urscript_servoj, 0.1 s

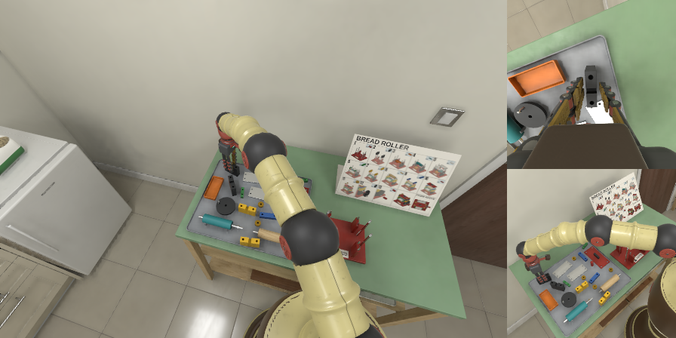R joints -18 63 12 47 0 57 -35, 795 252 64, 0 -1 -100, 81 -59 0, 34. Torso joints 347. Base. Camera 59 191 972, 61 -4 -79, -6 -100 0
servoj([-0.3196, 1.1012, 0.2140, 0.8262, -0.0068, 0.9944, -0.6126])
rq_move(190)
set_torso([0.347])
set_base([0.000, 0.000, 0.0000])

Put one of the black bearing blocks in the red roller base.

servoj([-0.3191, 1.1023, 0.2156, 0.8262, -0.0066, 0.9896, -0.6133])
rq_move(254)
set_base([0.000, 0.000, 0.0003])
